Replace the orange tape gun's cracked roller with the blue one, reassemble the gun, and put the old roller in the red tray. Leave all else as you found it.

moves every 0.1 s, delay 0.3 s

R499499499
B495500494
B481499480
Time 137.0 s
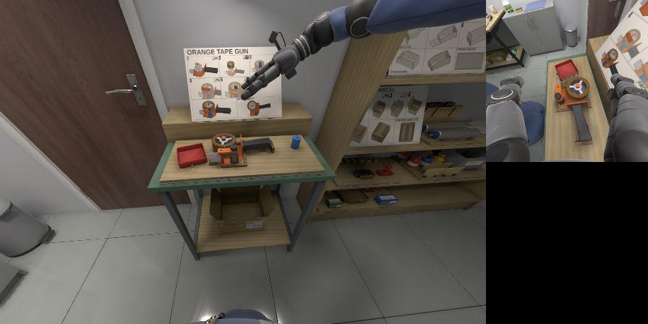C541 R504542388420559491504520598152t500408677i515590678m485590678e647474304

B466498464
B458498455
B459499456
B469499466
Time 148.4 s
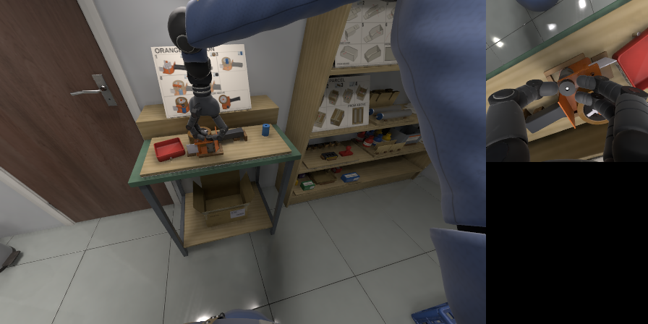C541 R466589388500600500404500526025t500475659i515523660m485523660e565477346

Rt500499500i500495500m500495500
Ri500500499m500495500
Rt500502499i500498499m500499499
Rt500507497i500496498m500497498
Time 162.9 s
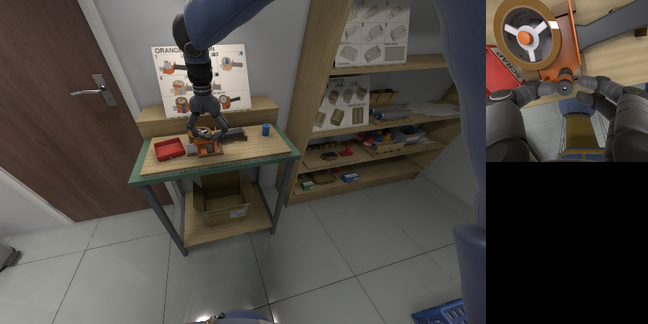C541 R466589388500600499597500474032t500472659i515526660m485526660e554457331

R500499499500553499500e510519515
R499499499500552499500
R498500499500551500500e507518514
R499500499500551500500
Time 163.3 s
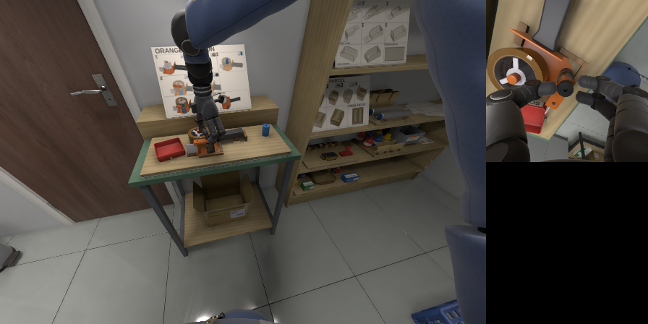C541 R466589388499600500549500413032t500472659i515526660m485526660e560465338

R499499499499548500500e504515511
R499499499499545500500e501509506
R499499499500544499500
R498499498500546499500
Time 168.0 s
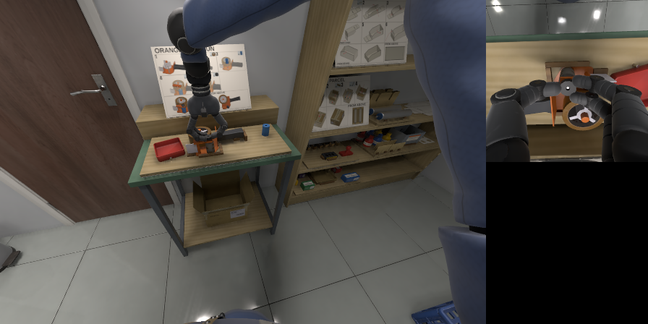C541 R466589388500600500406500467015t500479658i515517660m485516660e560466339

R499498498501447501500
R500498498500447500500e487484485
R500498499500447500500
R499499499501447500500e483485485
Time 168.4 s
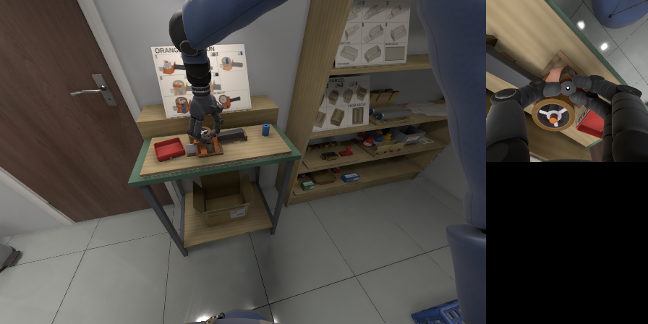C541 R466589388499600500457500410015t500479658i515517660m485515660e556459333

R500498499501447501500
R500498499500447500500e482487484
R500498499500446500500
R500498499500445500500e479488483
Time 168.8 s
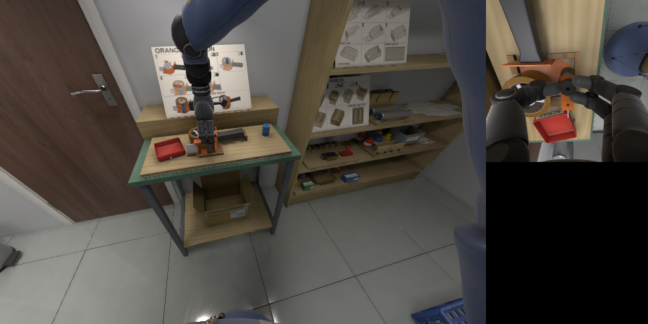C541 R466589388500600500533500406015t500479658i515517660m485516660e549452325

R500498499500445501500
R500498500501445501500
R500498500501445501500e477491483
R500498500500445500500
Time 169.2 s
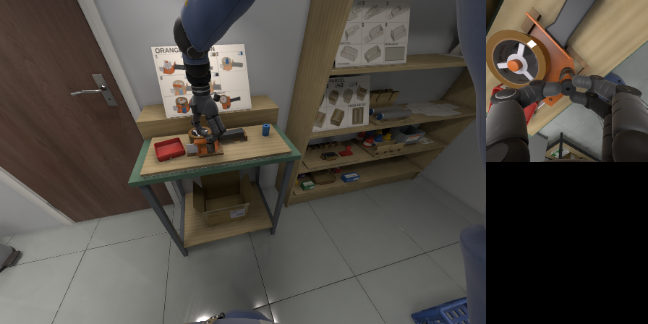C541 R466589388500600499591499459015t500479658i515517660m485516660e540446318

R500498500500445500500
R500499500500445500500
R500499500500447500500e481498489
R499499500500450500500e491500496
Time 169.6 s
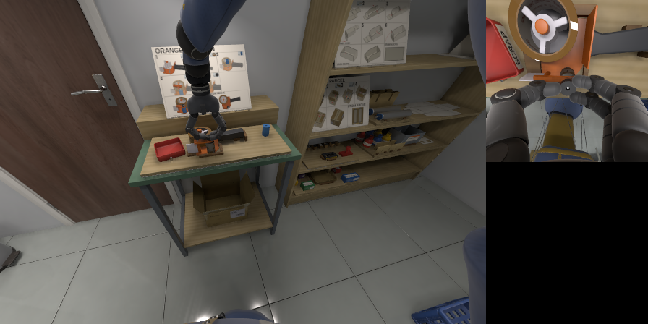C541 R466589388501600499592500539014t500479658i515517660m485516660e530442310

R499498500500454501500e502502503
R500498500500460501500e511503510
R500499499500471500500e512504512
R500499499500486500500
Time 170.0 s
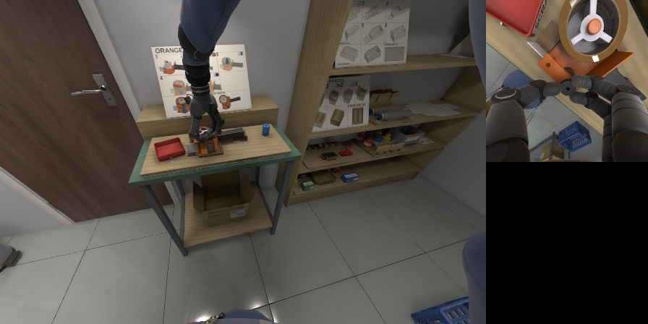C541 R466589388501600500541500591014t500479658i515517660m485516660e526441306

R499499499500496500500t500506497m500496498
Rt500505498i500495498m500497499
Ri500496498
Rt500503499i500498499m500498500
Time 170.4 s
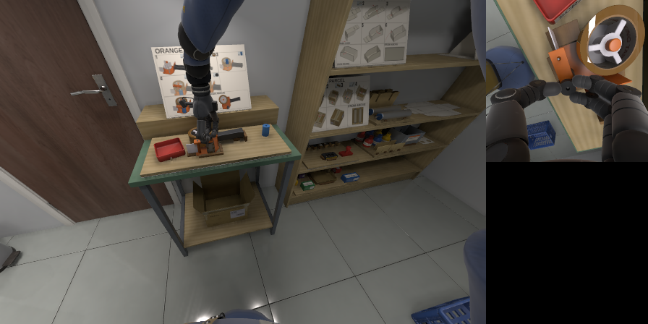C541 R466589388500600500516500599015t500479658i515517660m485516660e529442308

Rt500501500i500499500m500499500e504504507
R499499500500504500500t500499500i500501500m500501500e512507513
R499499500500512500500t500497499i500502499m500503499e522511520
R499499499500524499500t500496499i500504499m500504499e526514524
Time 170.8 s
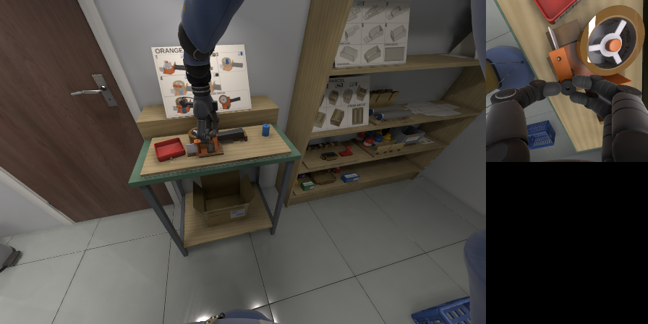C541 R466589388500600500516500599016t500479659i515518660m485516661e530442309

R499499499500540499500t500493501i500508500m500510500
R499499499500551500500t500494500i500509500
R499499498500555500500t500497500i500505500m500506500
R500499499500555499500t500500499
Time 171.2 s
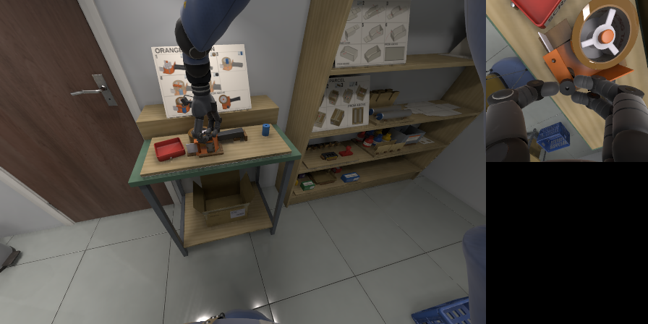C541 R466589388500600500549500587025t500474659i515522660m485520660e540446317

R499499499500554499500e515516519
R498500499500553500500t500501500
R499499499500553500500
R500499499500553499500e513517518
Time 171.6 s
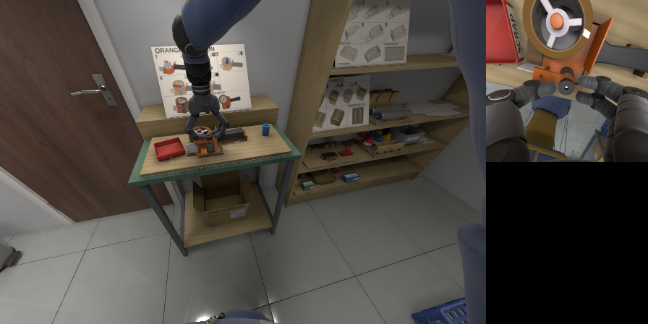C541 R466589388500600499597500524033t500471658i515527660m485526660e549452326

R499500499500552499500
R498500499500552500500e510518517
R499500499500553500500
R500499499500553500500
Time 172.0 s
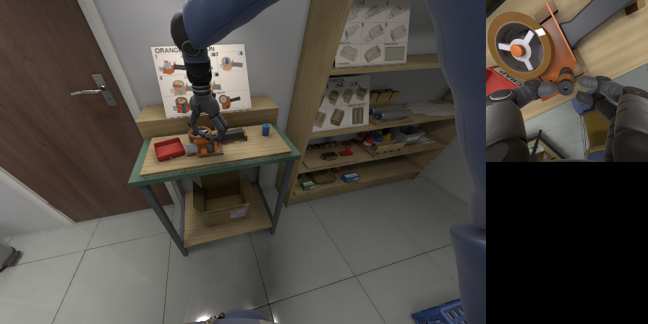C541 R466589388499600500586500448032t500472658i515527660m485526660e556460333

R499499498499552500500e508519515
R498499499499551499500
R498499499500550499500
R499499499500547499500e504512508
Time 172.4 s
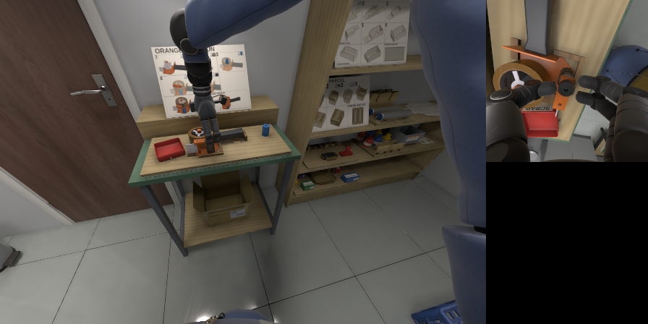C541 R466589388499600500524500403032t500472658i515527660m485526660e562467339

R500499499500544500500e502508505
R498499499500544500500
R498499499500547500500
R499500499500550500500e503517511
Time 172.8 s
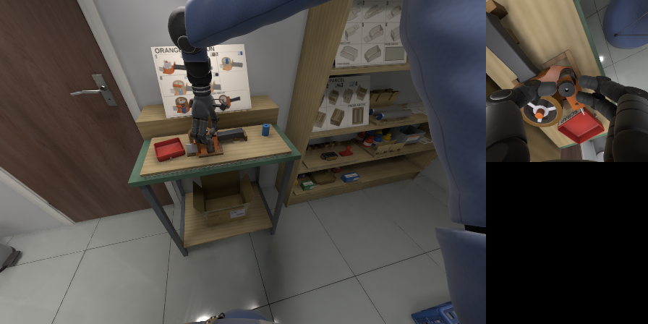C541 R466589388499600500456500410032t500472658i515527660m485526660e564472343

R500499499500550499500
R499499498500550499500
R499500499500550500500e503516510
R499500499500550500500
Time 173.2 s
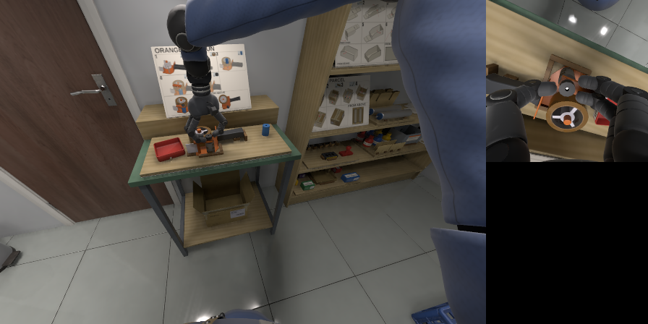C541 R466588388500600501407500462032t500472658i515527660m485526660e566478347

R499499499500551500500
R499499499500551500500e501516509
R499499499500548500500e499508504
R499499499500542500500e495491495
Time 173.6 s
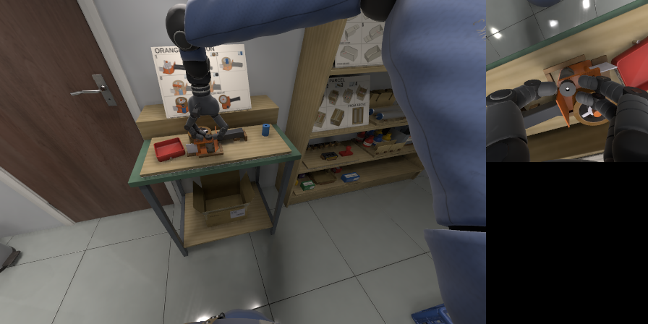C541 R466589388500600501407500536032t500472658i515527660m485526660e567485351

R499499499500532500500e493481490
R499498499500517500500
hold
hold
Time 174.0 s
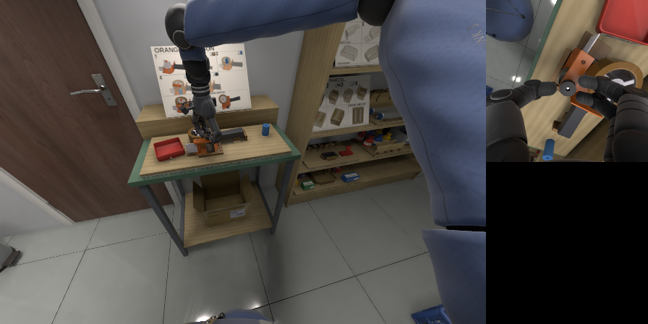C541 R465589388501600501444500583032t500472658i515527660m485526660e566482349

hold
Rt500505500i500495500m500495500e498498499
Re496494497
R499498499i500495500m500495500
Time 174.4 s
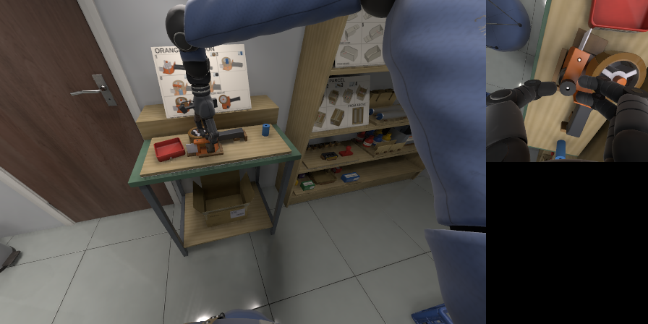C541 R466589388500600500448500586032t500472658i515527660m485526660e566482349

Rt500503500i500495500m500495500e498497498
Ri500495500m500495500
Rt500503500i500495500m500495500
Rt500498500i500500501m500495500
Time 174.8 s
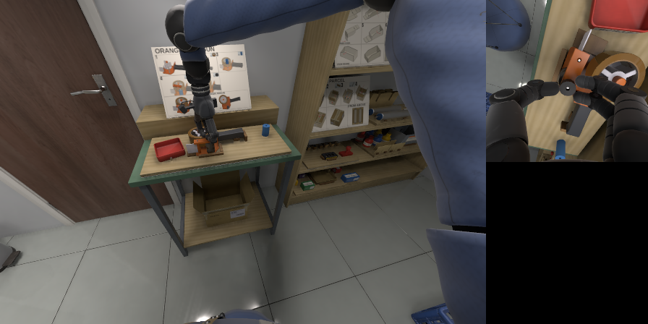C541 R466589388500600500448500585022t500477658i515521660m485521660e565479348

Ri500501500m500499500
Rt500502499i500498499m500499499
Rt500505498i500495498m500497498
Rt500506498i500495498
Re497497499
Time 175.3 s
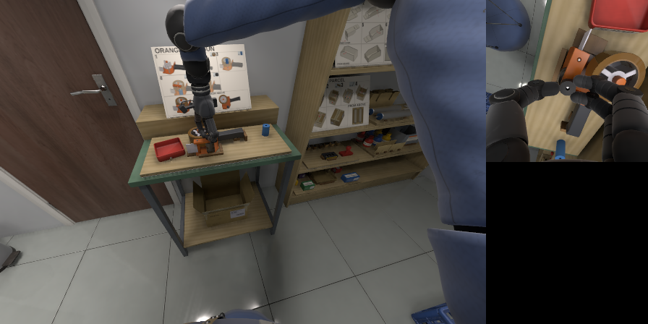C541 R466589388500600500448500585019t500476658i515519660m485517660e565479347

R499499500500498500500
R500499500500490500500t500505498i500495498m500496498e496494496
R500499499500480500500
R499498499500465500500
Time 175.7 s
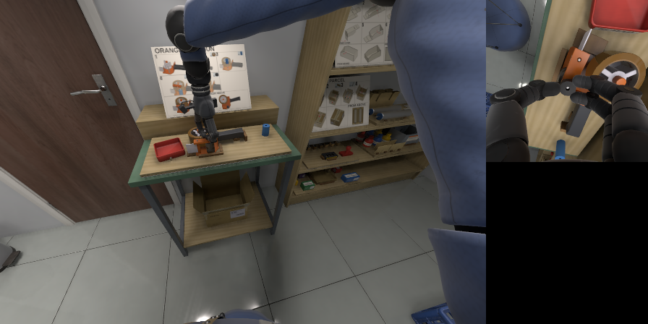C541 R466589388500600500447500585016t500478658i515518660m485516660e565478347

R499499499500455500500t500506497i500495498m500495498e493486491
R498498499500453500500t500507497i500494498e495490493
R499498499500455500500
R499499500500455500500m500494498
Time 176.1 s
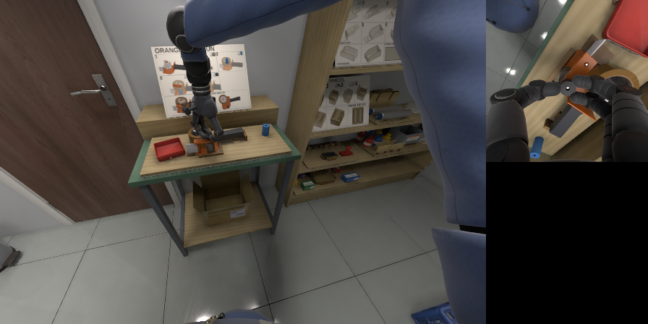C541 R466589388500600500414500552015t500479658i515517660m485516659e563472343

R499498500501453500500t500507497
R499498499501451500500e492485489
R500499499500449500500
R499499499500448500500e489484487
